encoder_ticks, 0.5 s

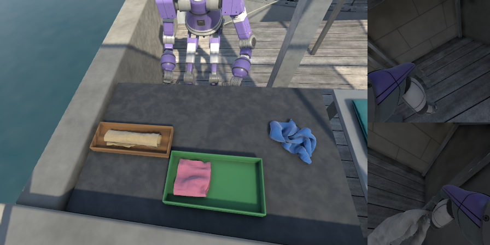R joints 18 11 -5 85 -18 -33 42, 390 -257 415, 4 -1 -100, 94 -33 4, 0, tips 17 44 122, 21 57 125, 5 55 125, -13 51 121. L joints 33 27 -20 84 22 -40 20, 452 223 451, -9 -13 -99, -100 0 9, 39, tips 15 -20 124, 21 -74 125, 4 -74 125, -13 -74 122. Torso joints 279. Base. Camera 1306 151 1647, -51 -17 -85, -15 98 -11
2252,2174,1989,3020,1846,1668,2530,0,17,44,122,21,57,125,5,55,125,-13,51,121,2420,2353,1818,3001,2295,1593,2279,39,15,-20,124,21,-74,125,4,-74,125,-13,-74,122,279,0,0,2048

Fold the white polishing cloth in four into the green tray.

2248,2164,2000,3020,1852,1669,2512,0,19,67,110,20,40,118,5,47,121,-13,51,121,2417,2350,1819,2997,2297,1591,2275,39,15,-20,124,21,-74,125,4,-74,125,-13,-74,122,290,0,0,2048
